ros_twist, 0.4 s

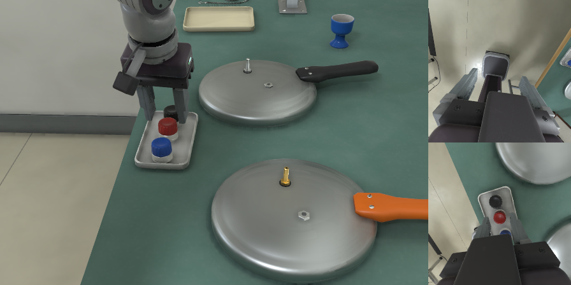R 491 -367 56, 20 -4 -98, -20 -98 0, 44. L 414 -1 240, 0 0 -100, 0 -100 0, 94. Camera -185 -445 488, 81 0 -59, -1 -100 -2

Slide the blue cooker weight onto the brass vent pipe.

right_twist: {linear: {x: -0.011, y: 0.000, z: 0.022}, angular: {x: 0.03, y: 0.02, z: -0.68}}
right_gripper: {position: 0.044}
left_twist: {linear: {x: 0.000, y: 0.000, z: 0.000}, angular: {x: 0.00, y: 0.00, z: 0.00}}
left_gripper: {position: 0.094}
